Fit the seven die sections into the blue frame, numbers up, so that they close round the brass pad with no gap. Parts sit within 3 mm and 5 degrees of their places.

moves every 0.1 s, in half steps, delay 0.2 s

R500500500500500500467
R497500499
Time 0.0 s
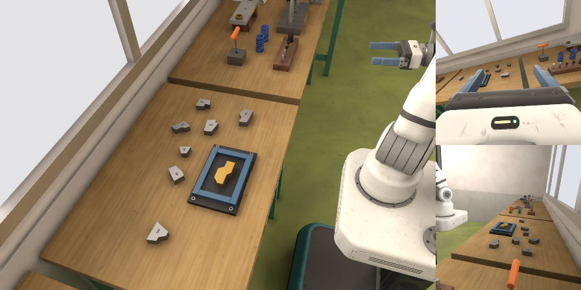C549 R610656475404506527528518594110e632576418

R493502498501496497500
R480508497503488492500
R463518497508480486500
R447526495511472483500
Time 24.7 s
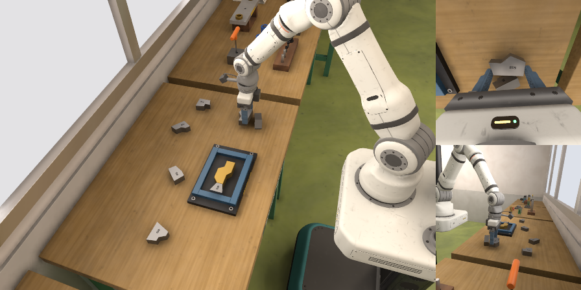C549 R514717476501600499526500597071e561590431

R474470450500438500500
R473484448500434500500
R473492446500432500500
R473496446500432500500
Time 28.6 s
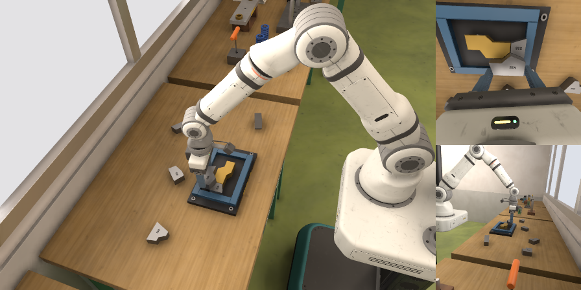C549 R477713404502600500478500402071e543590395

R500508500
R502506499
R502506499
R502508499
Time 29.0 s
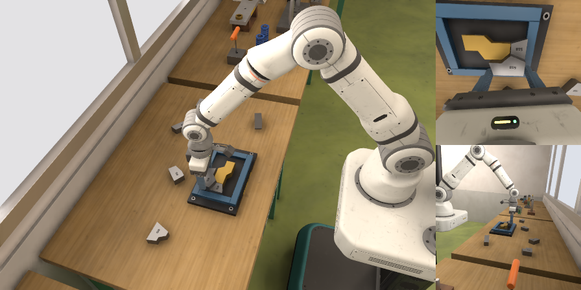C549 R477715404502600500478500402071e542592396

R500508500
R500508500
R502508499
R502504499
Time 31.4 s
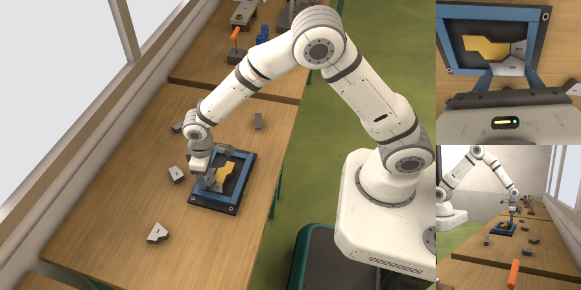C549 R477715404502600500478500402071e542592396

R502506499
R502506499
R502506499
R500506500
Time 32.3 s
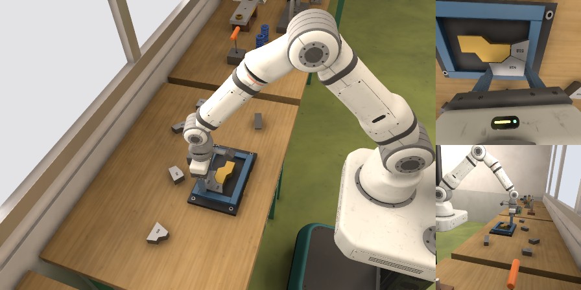C549 R477718404502600500478500402071e540593396

hold
hold
R500500500500500500510
R500500500500500500507
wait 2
R502498499
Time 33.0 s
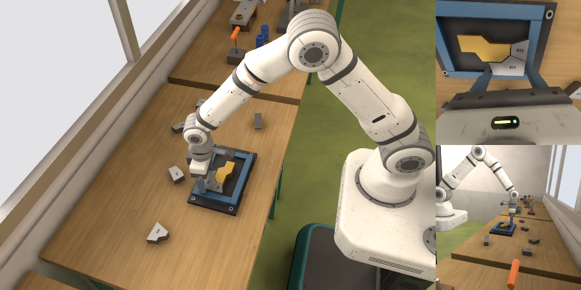C549 R477718404502600500478500402078e540593396

R502496499501500502500
R502490499500500504500
R502476499500500504500
R501470502500500504500
R502476506501498502500
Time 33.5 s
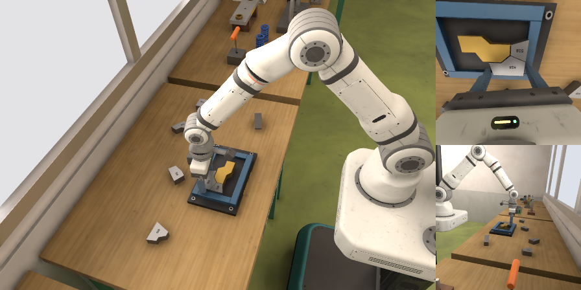C549 R477718404500600500478500402078e541592396

R508486516502496495500
R520494535501492487500
R532498554502488478500
R543500571501486470500
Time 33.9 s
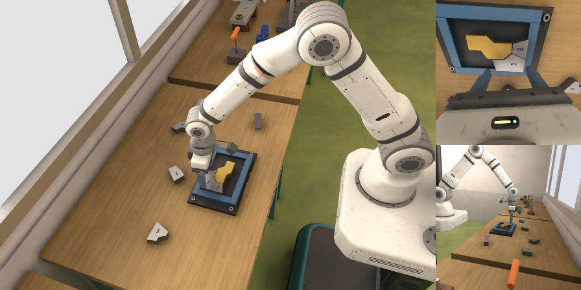C549 R478713406500600501479501402078e544590396

R548502580499484464500
R550502586497484460500
R550500586495484459500
R550500584493486460500
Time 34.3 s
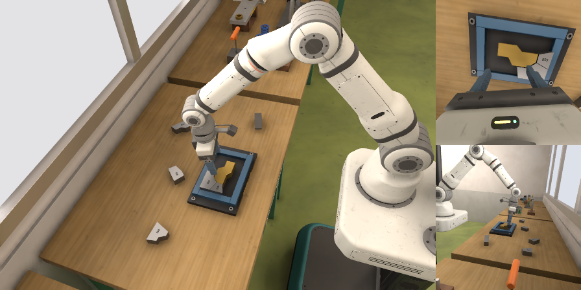C549 R486712419520598501490503401078e542593403

R550500586491488461500
R552500585488490459500
R552502585487492460500
R550502584483492462500
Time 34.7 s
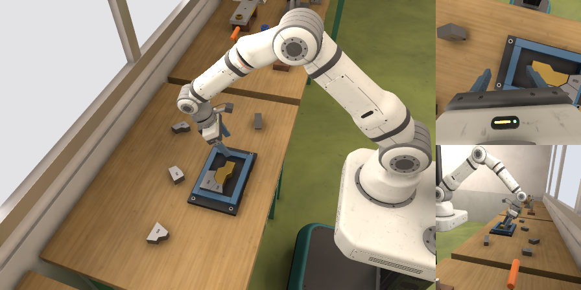C549 R497712438547588499501499400078e536601413

R550500584481494462500
R552500585481498462500
R551502581480502465500
R546506574481504469500
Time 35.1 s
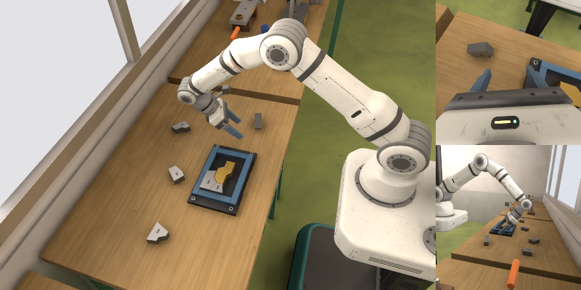C549 R508712455570571492504485401078e532614426

R537510561484504474500
R524512540489502483500
R514512520494500490500
R505508509
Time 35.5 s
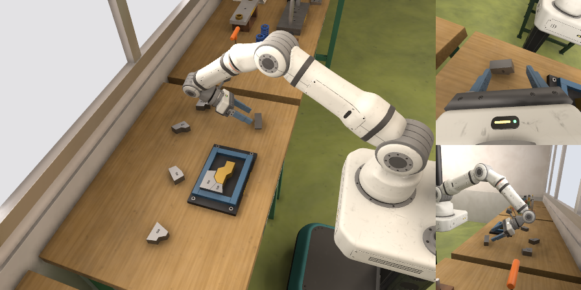C549 R518714472585549480495469405078e530632441

R501504502499500498500
hold
hold
hold
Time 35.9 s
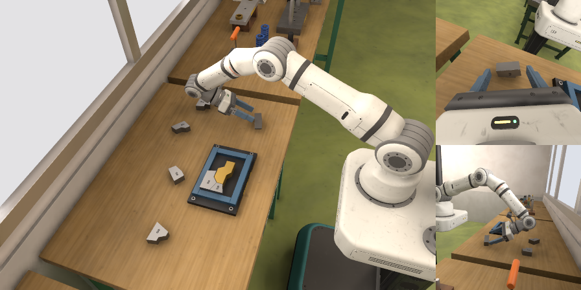C549 R519715474586546479494468406078e530634442

hold
R502500499
R506502500
R508502499
R510502498
R510504498
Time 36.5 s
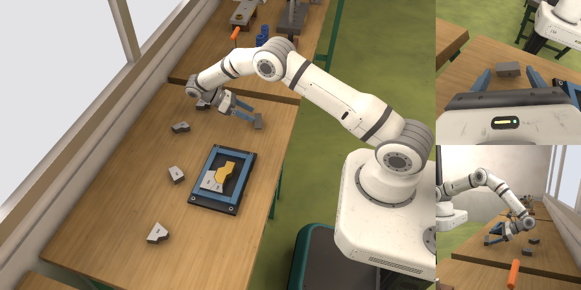C549 R519716474586546479494468406078e530634442

R508504499
R508504499
R510504498
R510504498
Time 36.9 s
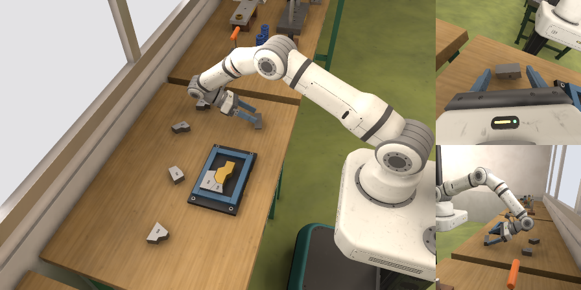C549 R522716474586546479494468406078e531633442

R507504497
R507506497
R510504498
R506502500
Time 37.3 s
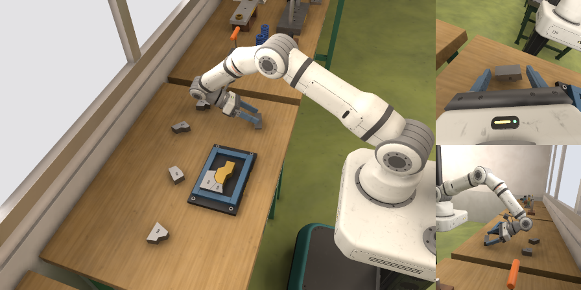C549 R523717473586546479494468406078e531632443

R502500499
hold
hold
R500500500500500500460
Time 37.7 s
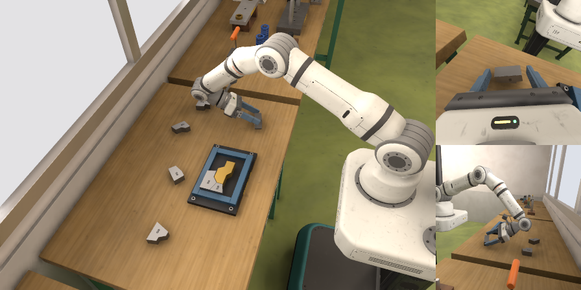C549 R524718473586546479494468406078e531632443

R500500500500500500460
R500500500500500500460
R502498499500500500460
R502498499500500500460
R500498500500500500490
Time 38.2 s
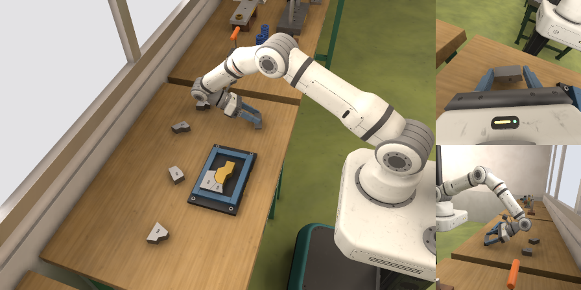C549 R524718473586546479494468406060e531632443

R500500500500500500490
R500498500501500502490
R500494500
R500486500501500502500
R500478500500500504500
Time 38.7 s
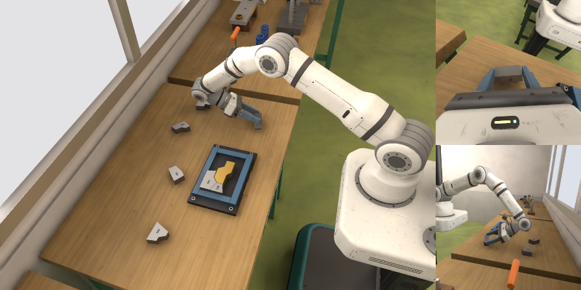C549 R524718473586546479495468406059e532632443

R500476500493502516500
R500478500483504528500
R499482503474506542500
R498490501466506556500
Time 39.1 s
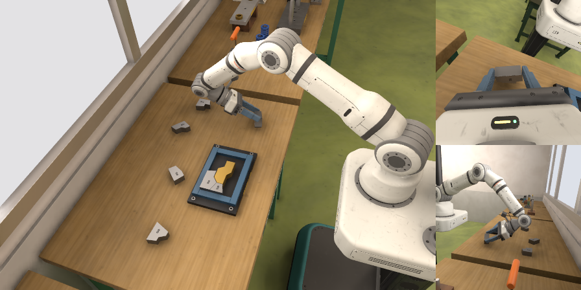C549 R524714473581553477497464407059e536624443

R499494503467506564500
R499496503470506567500
R499496503477508567500
R500496500484508564500
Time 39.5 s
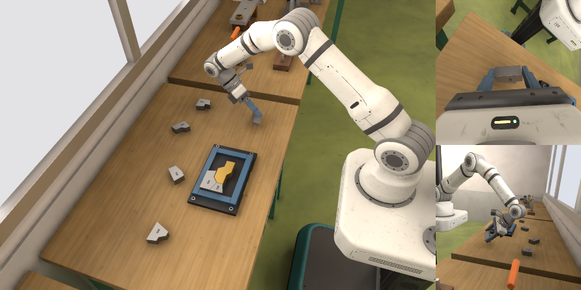C549 R524713473552575459512446417058e548612446

R500496500490508562500
R501496502495506560500
R499496503502508555500
R501496502509508550500
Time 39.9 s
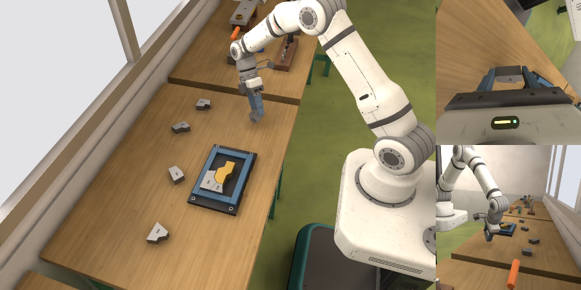C549 R524713473516585449531447421058e559604447

R500496500514508546500
R501496502519508542500
R501496502523506536500
R500498500524506529500
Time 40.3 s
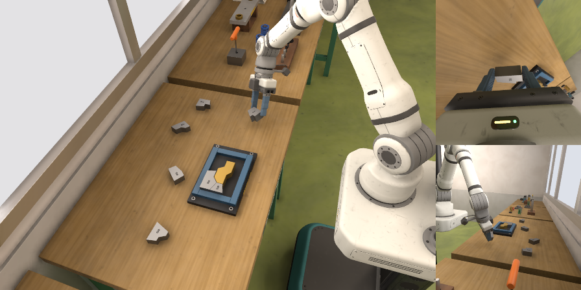C549 R523713473480587455543466416058e570595446

R499506498524504523500
R500516500521502515500
R503526501514500508500
R502534499507500502500
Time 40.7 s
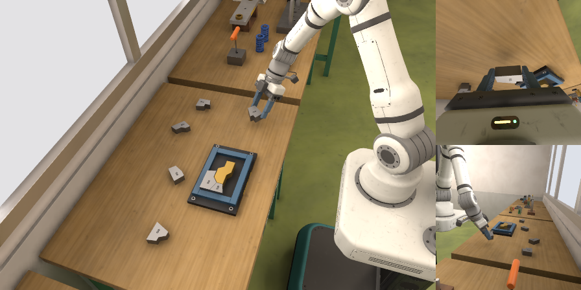C549 R523714473457586474544494410058e576589441

R500528500
R500514500
R500504500
R502500499498500501500
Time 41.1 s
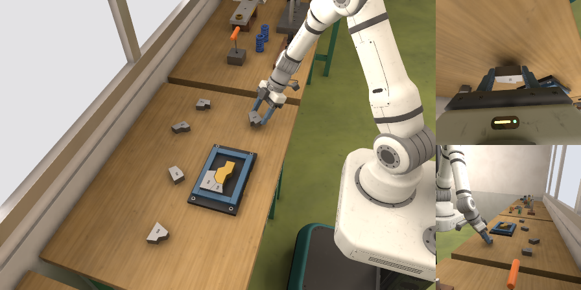C549 R523721473456587478544499410058e574591443

hold
hold
hold
hold
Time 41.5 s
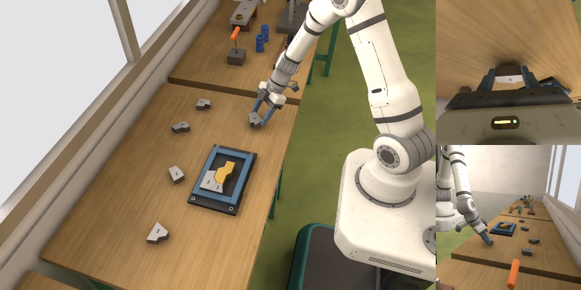C549 R523722473456587477544499410058e574592444

hold
R500496500501500502500
R500498500
R502502499501500502500
R502506499501500502500
R500506500
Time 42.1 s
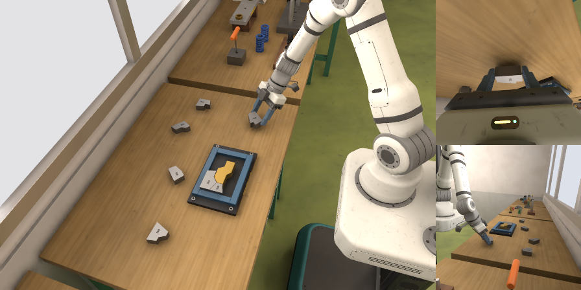C549 R523722473456587478544500410058e574592444

R500506500
R500506500
R502506499
R502508499
